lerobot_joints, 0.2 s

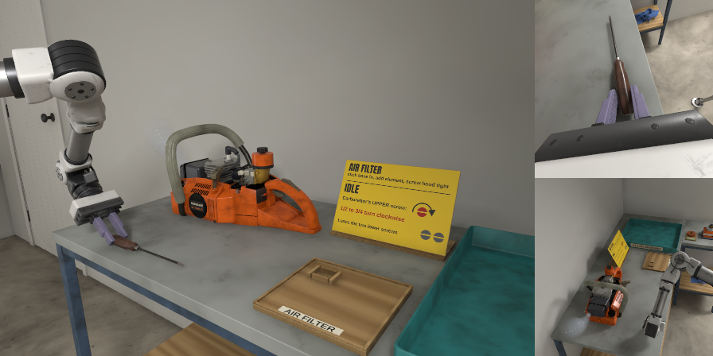R joints 7 100 -129 111 77 -98 -8, 640 107 20, 30 -69 -66, -92 -39 0, 25. Torso joints 677. Base. Camera 554 -807 364, 47 85 -24, 87 -49 -4
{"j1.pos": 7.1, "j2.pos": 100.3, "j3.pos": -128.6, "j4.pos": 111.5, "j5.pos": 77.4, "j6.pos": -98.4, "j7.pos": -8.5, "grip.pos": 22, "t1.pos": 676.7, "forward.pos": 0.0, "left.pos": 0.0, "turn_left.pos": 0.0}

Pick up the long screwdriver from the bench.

{"j1.pos": 7.1, "j2.pos": 100.3, "j3.pos": -128.6, "j4.pos": 111.5, "j5.pos": 77.4, "j6.pos": -98.4, "j7.pos": -8.5, "grip.pos": 11, "t1.pos": 676.7, "forward.pos": 0.0, "left.pos": 0.0, "turn_left.pos": 0.0}
